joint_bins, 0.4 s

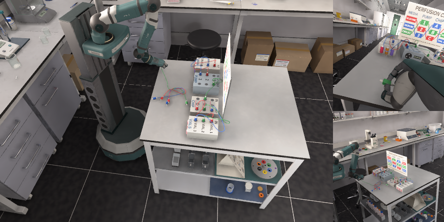R joints -32 69 138 -75 38, 353 222 38, 4 46 -88, 100 4 6, 1, tips 17 34 106, 19 56 108, 6 45 63. Torso joints 822. Base. Camera 1009 -1028 1173, -30 58 -76, 91 41 -5

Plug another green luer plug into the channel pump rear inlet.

128 128 128 128 128 0 128 128 128 128 128 128 128 128 128 128 128 128 128
